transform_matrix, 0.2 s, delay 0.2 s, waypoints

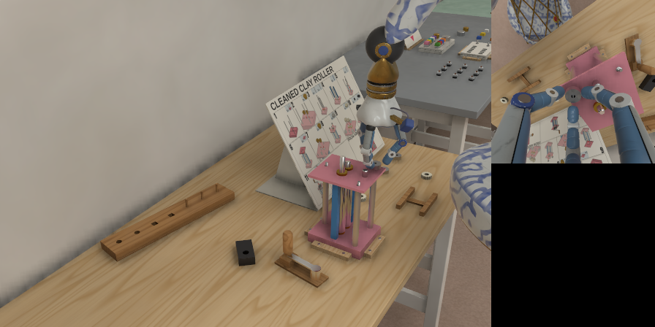R 307 242 207, 1 1 -100, 51 86 1, 29, tips 0 -23 147, 19 11 147, -19 11 147. Base. Camera -532 914 785, 80 -35 -48, -42 -91 -5
matrix: -0.857 0.515 0.005 0.307 0.515 0.857 0.006 0.242 -0.002 0.008 -1.000 0.207; gripper: 0.029; thumb: 0.000 -0.023 0.147; index: 0.019 0.011 0.147; middle: -0.019 0.011 0.147
base: 0.000 0.000 0.000

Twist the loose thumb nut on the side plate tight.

matrix: -0.941 -0.339 -0.001 0.308 -0.339 0.941 0.007 0.241 -0.001 0.007 -1.000 0.204; middle: -0.020 0.011 0.147
